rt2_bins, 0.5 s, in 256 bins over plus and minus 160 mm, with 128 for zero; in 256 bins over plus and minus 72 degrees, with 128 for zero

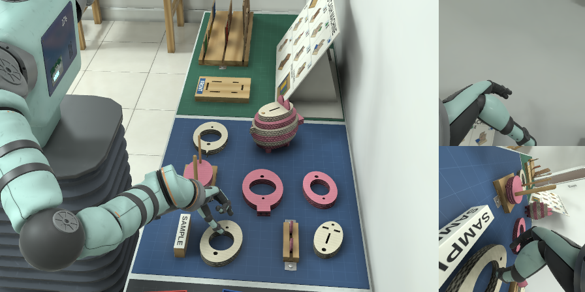R 444 -154 33, 53 -13 -84, 24 97 0, 29, tips 13 11 104, 13 68 105, 5 37 62. L 459 308 516, 29 -85 -44, -95 -25 -17, 81, tips 13 10 103, 18 -89 104, 3 -89 105. Base. Camera 520 -980 877, -8 79 -61, 100 9 -2

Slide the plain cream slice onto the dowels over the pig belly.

0 128 128 115 128 128 128 162 128 128 128 128 128 128 128 128 128 128 128 128 128 128 128 0 128 128 128 128 128 128 128 128 128 128 128 128
